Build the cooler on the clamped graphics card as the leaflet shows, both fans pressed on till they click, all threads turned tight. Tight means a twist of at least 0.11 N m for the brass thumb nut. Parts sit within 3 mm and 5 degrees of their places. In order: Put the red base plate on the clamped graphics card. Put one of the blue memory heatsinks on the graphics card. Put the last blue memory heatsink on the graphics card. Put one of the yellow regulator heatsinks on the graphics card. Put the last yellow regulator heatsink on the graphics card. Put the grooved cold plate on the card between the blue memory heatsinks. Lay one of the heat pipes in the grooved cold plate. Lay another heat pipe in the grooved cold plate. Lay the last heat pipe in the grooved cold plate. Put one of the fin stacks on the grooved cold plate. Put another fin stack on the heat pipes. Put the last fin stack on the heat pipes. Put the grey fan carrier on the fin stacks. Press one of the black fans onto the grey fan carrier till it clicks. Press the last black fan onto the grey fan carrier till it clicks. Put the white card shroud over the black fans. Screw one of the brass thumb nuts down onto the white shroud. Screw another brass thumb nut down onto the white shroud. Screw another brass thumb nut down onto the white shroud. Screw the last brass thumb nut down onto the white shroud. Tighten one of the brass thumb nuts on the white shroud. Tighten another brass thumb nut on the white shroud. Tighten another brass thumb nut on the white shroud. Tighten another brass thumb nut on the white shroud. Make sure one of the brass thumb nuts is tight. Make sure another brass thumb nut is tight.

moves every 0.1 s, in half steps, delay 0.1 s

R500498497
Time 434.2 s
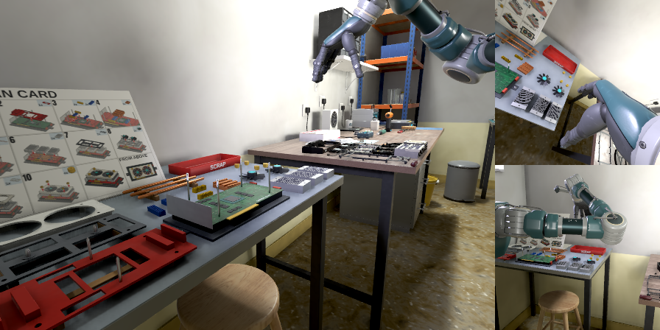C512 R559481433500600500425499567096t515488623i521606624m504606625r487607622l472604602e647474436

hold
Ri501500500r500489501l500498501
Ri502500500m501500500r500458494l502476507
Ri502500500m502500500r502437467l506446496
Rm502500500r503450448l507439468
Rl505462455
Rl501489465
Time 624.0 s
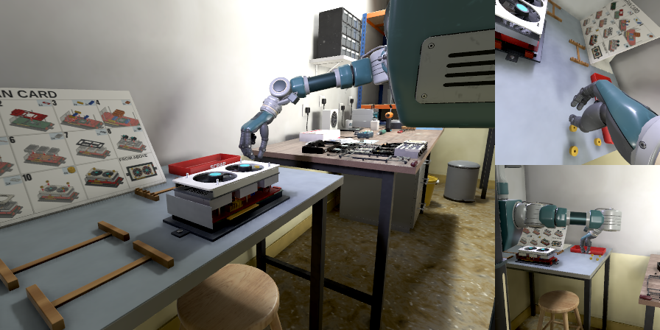C512 R506538465499600499408499460015t515532625i524561626m507562625r490540566l478539559e604473455

R506524534503506500500
R505516514
R503506503
hold
hold
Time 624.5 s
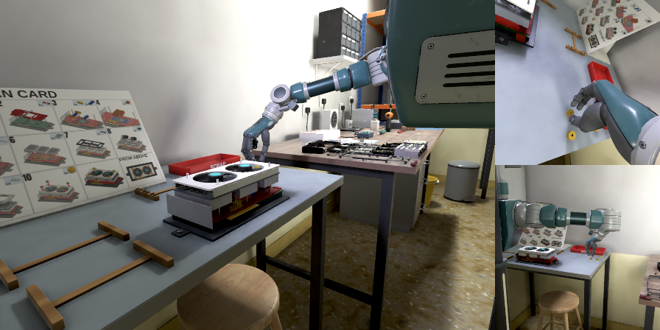C512 R507542470499600500407499463015t515532625i524561626m507562625r490540566l478539559e603474455

hold
R499512498t500499500i500501500
R496524498t500494500i500506500m500505500
R497530497
R500522497500500500500
R503514497
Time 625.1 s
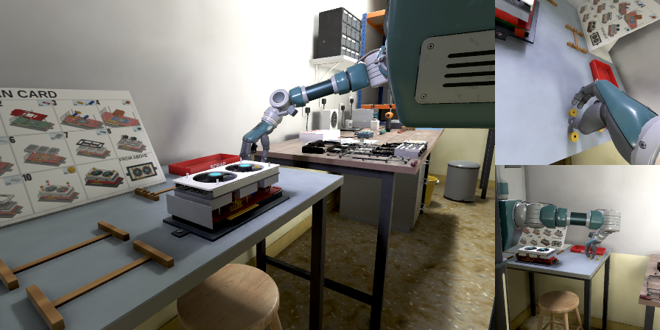C512 R506547470500600500407499462025t515526625i524567626m507567625r490540566l478539559e601475455

hold
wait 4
R499496498
hold
hold
hold
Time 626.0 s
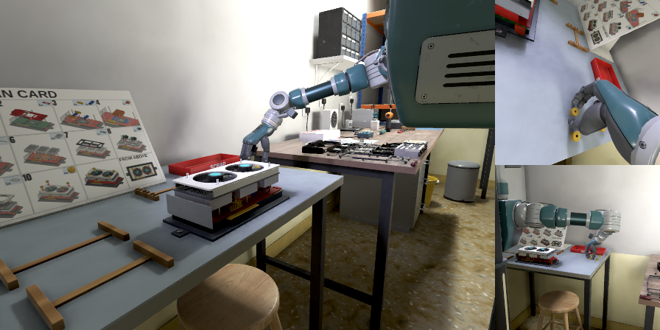C512 R506547470499600500407499463026t515526625i524567626m507567625r490540566l478539559e601475456

Rt500505500i500496500m500498500
Rt500507500i500494500m500495500
Rt500507500i500494500
Rt500506500i499494500m500495500
Rt500505500i499494500m500495500
Rt500500499i500498499m500495500
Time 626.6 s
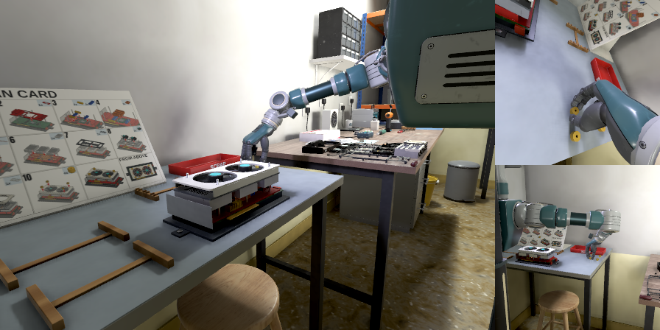C512 R506547470499600500407499463013t515533625i524561626m507561625r490540566l478539559e601475456

Rt501504499i500497499m499500500
Rt501509497i499496498m499499499r500500499l501500499
Rt501514496i499494498m500497498r500500497l501500497
Rt501513496i499493498m500495498
R502496496r500500497l501500497
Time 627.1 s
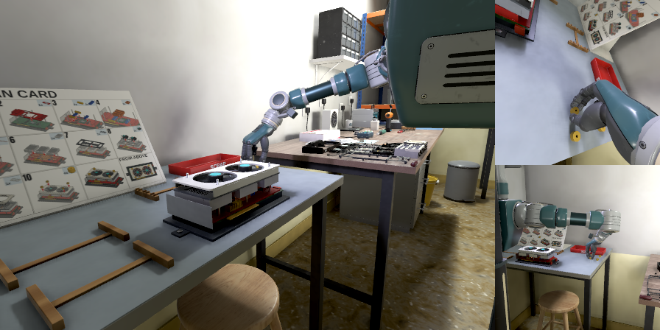C512 R506547470499600500407499463009t515535624i524559625m506560625r490540564l479539558e601475456

R502482496r500500497l501501497
R499466493500498500500
R495448473500496500500i498494498r500500497l500500498
R491442447500490500500l500500498
R487444421500488500500r500501497l500500498
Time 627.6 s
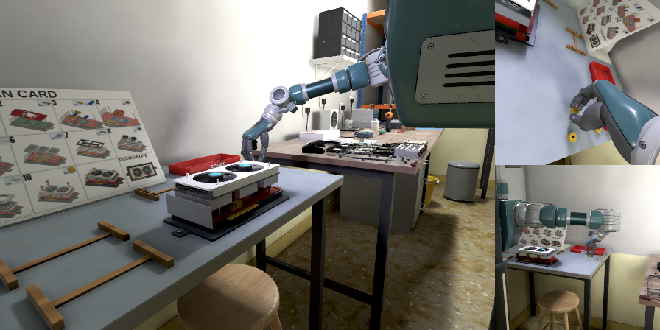C512 R506540467499600500408499461009t515535624i524559626m506560625r490540560l479539554e603473455

R484456403500486500500
R480464392500486500500
R480468390500486500500t501511497r499501499l500501499
R480472390499486498500
R482472388499486498500
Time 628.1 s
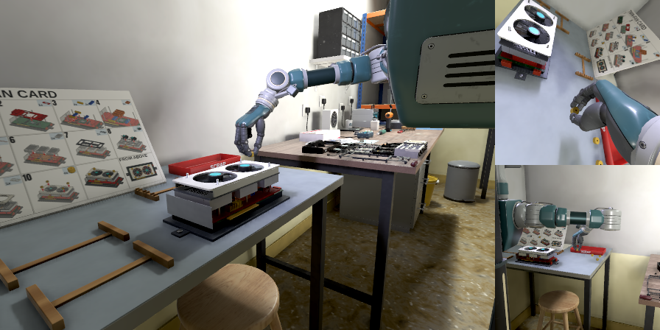C512 R502531443500600500413500450009t515535624i524559626m506560625r490541557l479540552e601473456

R479472388500486500500m500495498r500501499l500501499e465498509
R480472390500488500500e461494510
R480472390500486500500
R482472388498486501500
R480472390498486501500
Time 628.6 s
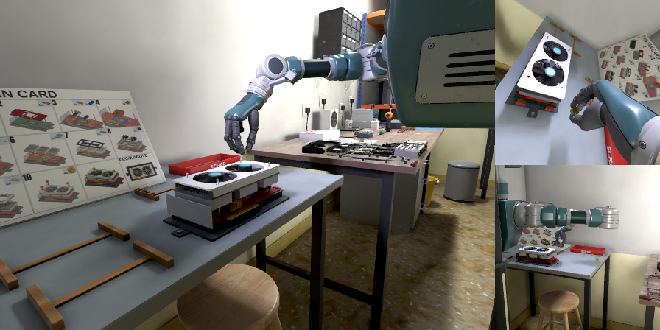C512 R497524416500600500420500440009t515535624i524559626m506560625r490542556l478541551e590473458

R480472390500486500500
R480472390500486500500
R481472387500486500500e409492500
R480472390500486500500
R480474390500486500500
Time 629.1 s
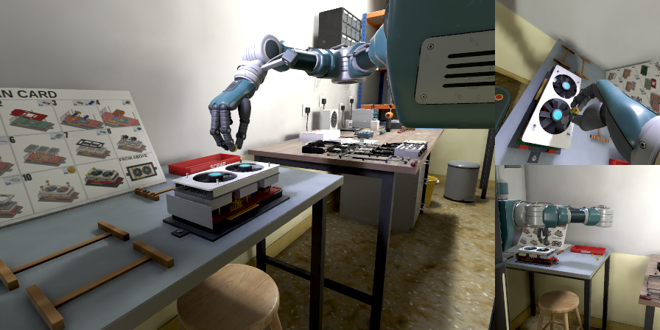C512 R492517388500600500427500431009t515535624i524559626m506560625r490542556l478541551e568471458

R480482390498488501500
R482494391498488501500
R485518410500488500500e414508472
R489540433500488500500e437520473
R494546463t500511496m500495497r500501500e470522487
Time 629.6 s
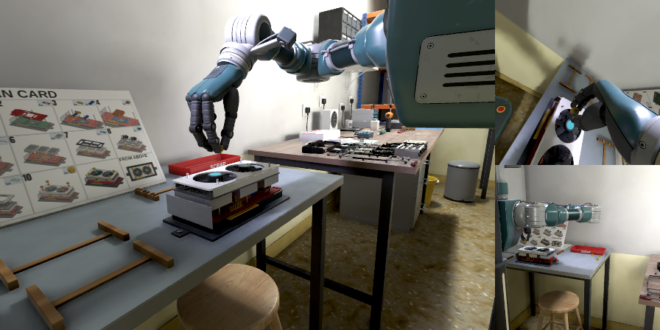C512 R488517364500600500436501424009t515535624i524559626m506560625r490542556l478541551e544472452

R500538484498496501500
R502518496
R502506499500498500500
hold
hold
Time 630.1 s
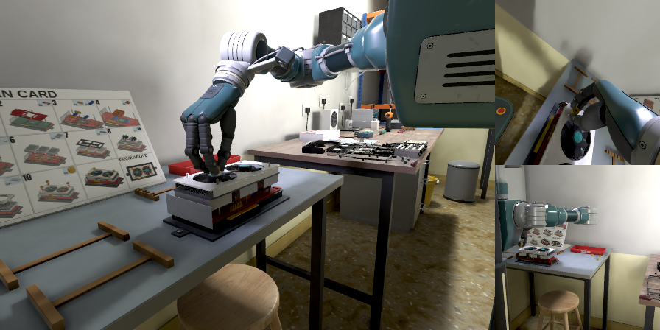C512 R487523361500600500438500422009t514535624i524559626m506560625r490543556l478541551e543475451

hold
R503500497
R506504500
R507508502
R504510502
R502512499
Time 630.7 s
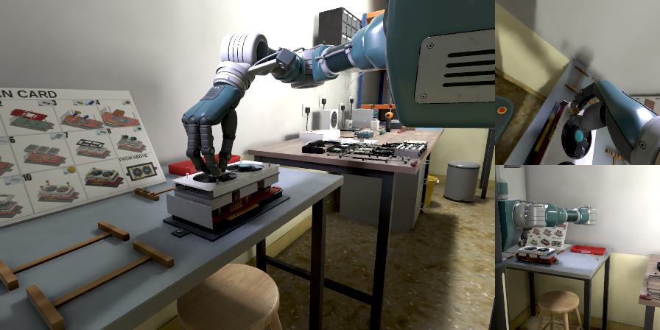C512 R488524361500600500438500421009t514536624i524559626m506560625r490543556l478541551e544476451

R500512497
R500512497
R500510497
R500510497
hold
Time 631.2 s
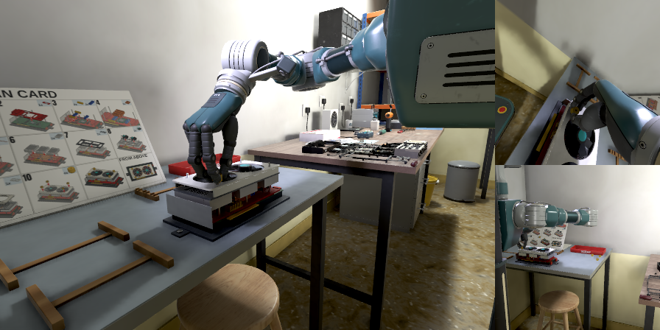C512 R488527361500600500438500421009t514535624i524558626m506560624r490543556l478541551e544478451

R500500497
hold
hold
hold
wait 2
R502502499501512502500
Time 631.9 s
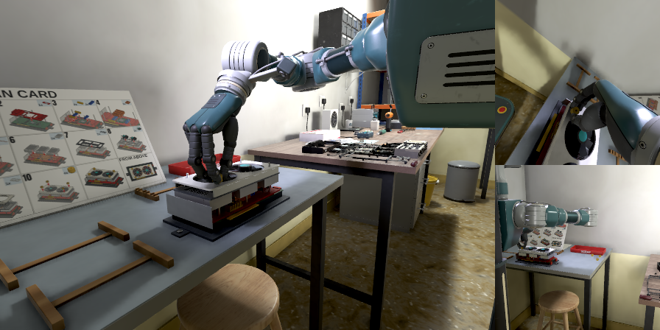C512 R488527361500600500438500421009t514535624i524558625m506560624r490543556l478541551e544478451

R500504497501528502500
R500506497500556500500
R502506496500578500500
R502504496500594500500
R502504496500594500500
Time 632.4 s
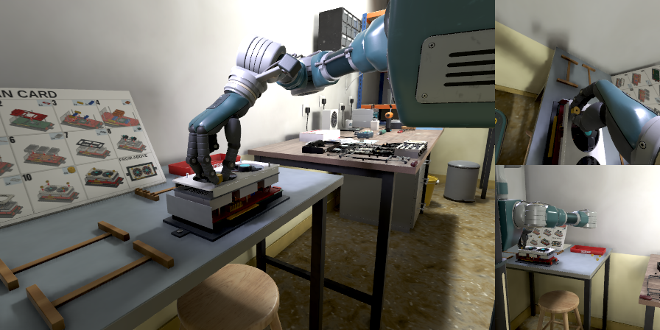C512 R488527361500600499408499460009t514535624i524558625m506560624r490543556l478541551e540482449

R500504497500564500500
R500504497500528500500
hold
R502504499500502500500t503511497
hold
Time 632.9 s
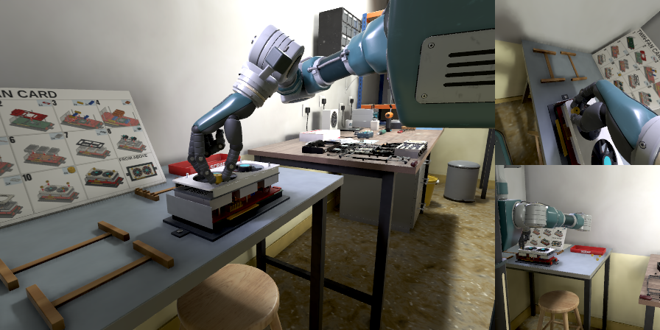C512 R488527361499600498401499488009t513535624i524558625m506560624r490543556l478541551e535485445

hold
R497500497t501506498i499497499m500498499
R493498495501500502500t499500500i500499500m500500501
R486498496t500499500i500501500m500501500
R479498494t500500499i500502500m500502500
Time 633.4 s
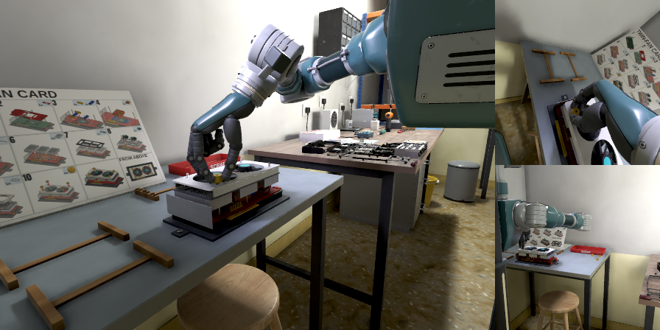C512 R487527361498600499401498488013t513531625i524557625m506560625r490543556l478541551e534485444

R481498487t500501499i500504500m500503500
R484500479t500503499i500504500m500504500
R479500476t502503499i500508500m500506500r500499502l500500502
R469500480t504505498m500504500r500498506l500499503
R465500499501500502500t504507498m500502501r500500505l501498506e493490498
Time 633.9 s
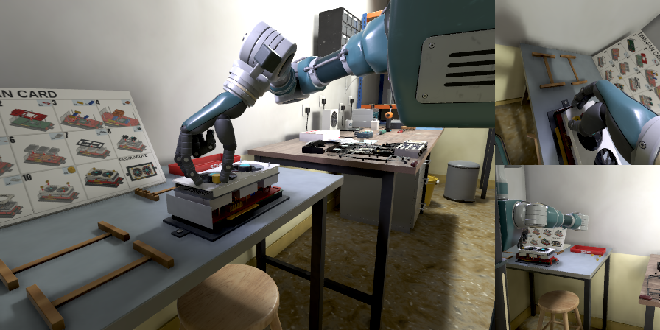C512 R482527357499600499401499488029t515522625i524566625m506567624r490541559l478541552e529486441

R470498521t501507498r500499503l500499503
R492498533t500502500r500500502
R514498531t499500501r500500502l500500502
R527500516t498498501r500500502
R531502499t498495501r500500502
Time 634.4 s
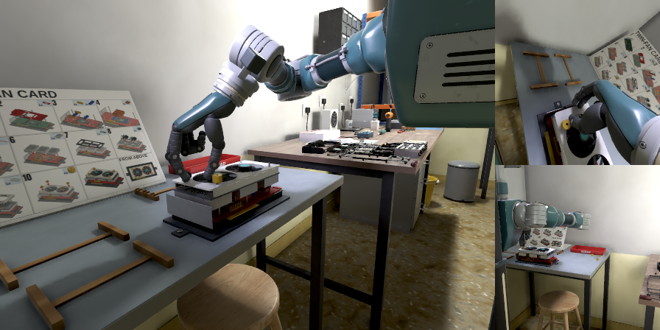C512 R480526363498600499401498488019t516533623i524567625m506567625r490541563l478540557e534484445

R528502486t499492502r500500502l500500502
R523502477t502489502r500500502
R513502470t504488503r500499501
R504502465t508490502r500499501l501499501
R485500468t509497501
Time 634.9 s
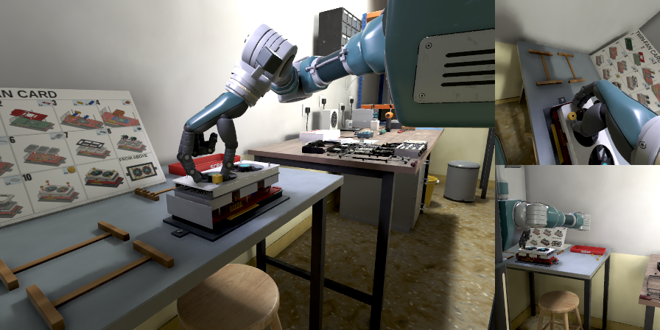C512 R485527359498600499401498488032t513520625i524567625m506567625r490540566l478539559e531485443

R470500478t506501500
R469500501t503503500
R475500520t499505499
R494498532t497505499
R511500533t493505499e537490527
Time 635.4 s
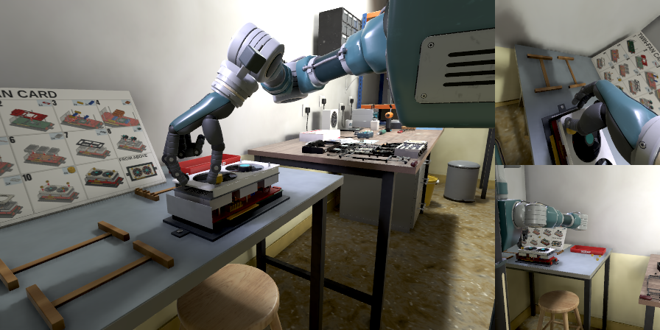C512 R479526360498600499401498488025t522527624i524567625m506567625r490540566l479539560e531485442

R527502522t491501500
R534504505t491496501
R531502486t494492501
R523502477t498490502
R512500471t502491502
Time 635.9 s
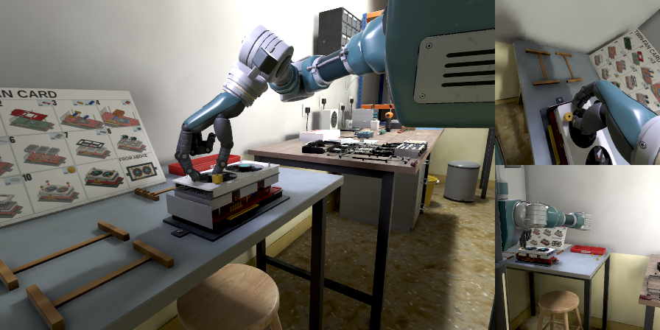C512 R484527362498600499401498488023t507529623i524567625m506567625r490540566l479539560e534485445

R501500467t506493501
R485500471t509498501
R472500477t509502500
R469500498t507507500
R472500519t504510499
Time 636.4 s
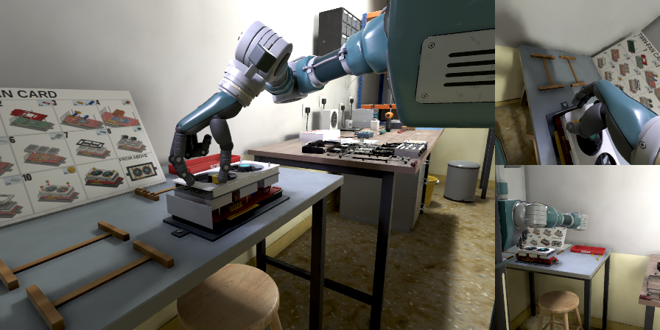C512 R480527357498600499401498488032t517520625i524567625m506567625r490540566l479539560e528485441

R492500533t501508499
R511500533t496507499
R527500519t494502500e530492522
R532502504t493497500
R531502486t494493501
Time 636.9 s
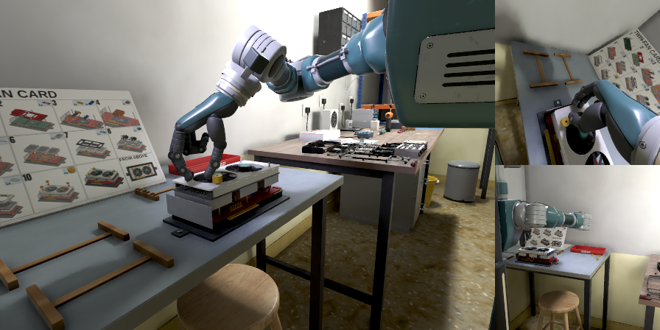C512 R481526363498600499401498488015t516537622i524567625m506567625r490540566l479539560e535484445

R526502478t497489502
R516502470t500485503
R507502465t504482504
R494504466t508480505
R484504469t514480505
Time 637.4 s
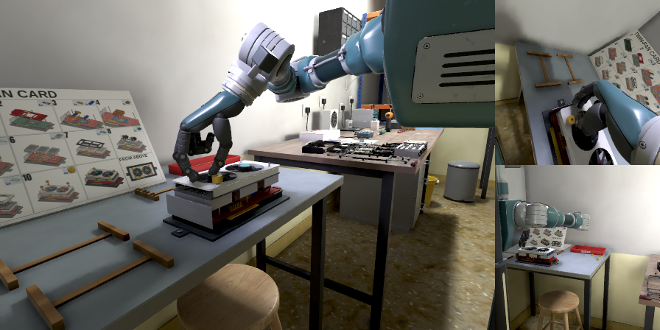C512 R482526360497600500401497488019t501533621i524567625m506567625r490540566l479539560e530485442

R481504487t518482505
R484506506t523486504
R499506520t527491503
R516508521t525495501
R530508511t521498500
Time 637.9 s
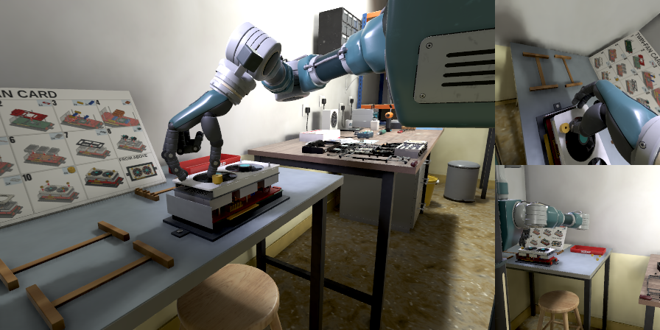C512 R479526363498600500401498487030t515522625i524567625m506567625r490540566l479539560e533484444

R536508495t517496500
R535506480
R532504470t512488501e489502494
R524504460t512484502
R514504456t515480503
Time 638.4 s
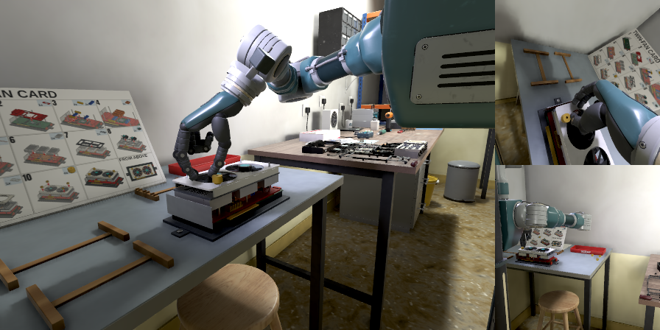C512 R482526363497600500401497489016t512536622i524567625m506567625r490540566l479539560e533484444

R501504456t518477503
R490504461t523476503
R486504478t527477503
R487504498t531481502
R503504513t532486501
